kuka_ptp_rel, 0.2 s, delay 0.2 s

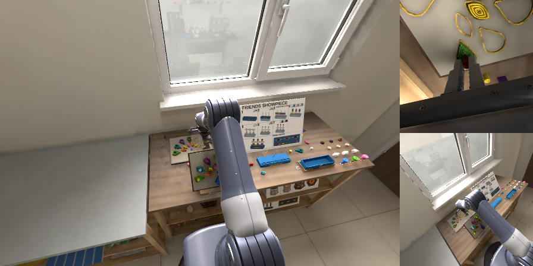R joints -2 65 62 -10 53 -84, 630 -16 45, 0 -14 -99, 100 2 0, 11. Torso joints 497. Base. Camera 22 139 785, 69 -12 -71, -17 -98 0

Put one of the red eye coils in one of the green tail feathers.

PTP_REL {A1 0.83, A2 0.38, A3 -0.10, A4 2.40, A5 -0.21, A6 -2.28}
GRIP(1.7)
